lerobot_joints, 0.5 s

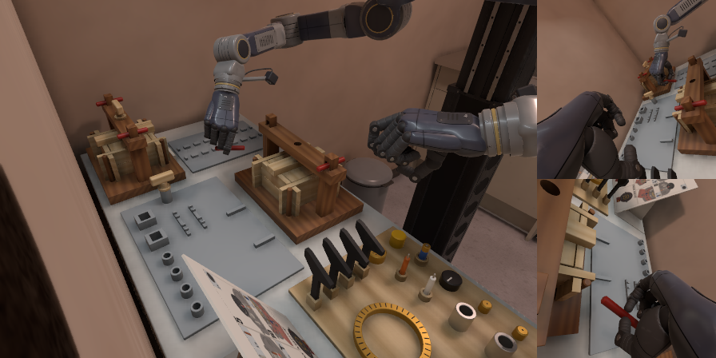R joints 65 75 -88 91 90 -57 -42, 525 -249 118, 16 -10 -98, 50 87 -1, 1, tips 18 34 107, 19 56 108, 6 43 67, -10 41 60, -22 40 54. L joints 78 65 -74 121 98 -54 -24, 424 132 257, 26 -39 -88, -48 74 -47, 17, tips 17 -25 107, 17 -70 107, 6 -43 74, -10 -40 66, -21 -39 60. Torso joints 586. Base. Camera 808 403 549, -43 -68 -59, -85 53 0
{"right_j1.pos": 65.0, "right_j2.pos": 75.5, "right_j3.pos": -88.3, "right_j4.pos": 91.4, "right_j5.pos": 89.9, "right_j6.pos": -56.7, "right_j7.pos": -42.2, "right_grip.pos": 1, "right_thumb_x.pos": 17.7, "right_thumb_y.pos": 33.9, "right_thumb_z.pos": 106.6, "right_index_x.pos": 18.9, "right_index_y.pos": 56.2, "right_index_z.pos": 108.1, "right_middle_x.pos": 6.3, "right_middle_y.pos": 43.4, "right_middle_z.pos": 67.2, "right_ring_x.pos": -9.7, "right_ring_y.pos": 41.1, "right_ring_z.pos": 59.8, "right_little_x.pos": -21.6, "right_little_y.pos": 40.2, "right_little_z.pos": 54.1, "left_j1.pos": 78.1, "left_j2.pos": 64.9, "left_j3.pos": -74.4, "left_j4.pos": 120.6, "left_j5.pos": 98.3, "left_j6.pos": -53.8, "left_j7.pos": -24.0, "left_grip.pos": 18, "left_thumb_x.pos": 17.3, "left_thumb_y.pos": -24.5, "left_thumb_z.pos": 106.7, "left_index_x.pos": 17.5, "left_index_y.pos": -69.8, "left_index_z.pos": 107.4, "left_middle_x.pos": 6.2, "left_middle_y.pos": -43.4, "left_middle_z.pos": 74.3, "left_ring_x.pos": -10.1, "left_ring_y.pos": -40.4, "left_ring_z.pos": 66.4, "left_little_x.pos": -21.2, "left_little_y.pos": -38.9, "left_little_z.pos": 59.7, "t1.pos": 585.6, "forward.pos": 0.0, "left.pos": 0.0, "turn_left.pos": 0.0}

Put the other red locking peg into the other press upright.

{"right_j1.pos": 68.8, "right_j2.pos": 77.7, "right_j3.pos": -82.3, "right_j4.pos": 94.8, "right_j5.pos": 104.7, "right_j6.pos": -70.8, "right_j7.pos": -62.4, "right_grip.pos": 0, "right_thumb_x.pos": 18.4, "right_thumb_y.pos": 36.7, "right_thumb_z.pos": 104.6, "right_index_x.pos": 19.4, "right_index_y.pos": 52.7, "right_index_z.pos": 106.2, "right_middle_x.pos": 6.2, "right_middle_y.pos": 43.5, "right_middle_z.pos": 67.1, "right_ring_x.pos": -9.8, "right_ring_y.pos": 41.2, "right_ring_z.pos": 59.7, "right_little_x.pos": -21.4, "right_little_y.pos": 40.2, "right_little_z.pos": 54.0, "left_j1.pos": 78.0, "left_j2.pos": 65.0, "left_j3.pos": -74.3, "left_j4.pos": 120.5, "left_j5.pos": 98.3, "left_j6.pos": -53.9, "left_j7.pos": -23.9, "left_grip.pos": 18, "left_thumb_x.pos": 17.2, "left_thumb_y.pos": -24.6, "left_thumb_z.pos": 106.6, "left_index_x.pos": 17.4, "left_index_y.pos": -69.9, "left_index_z.pos": 107.4, "left_middle_x.pos": 6.2, "left_middle_y.pos": -43.5, "left_middle_z.pos": 73.7, "left_ring_x.pos": -10.1, "left_ring_y.pos": -40.6, "left_ring_z.pos": 66.5, "left_little_x.pos": -20.9, "left_little_y.pos": -38.8, "left_little_z.pos": 59.6, "t1.pos": 584.9, "forward.pos": 0.1, "left.pos": 0.1, "turn_left.pos": 0.0}
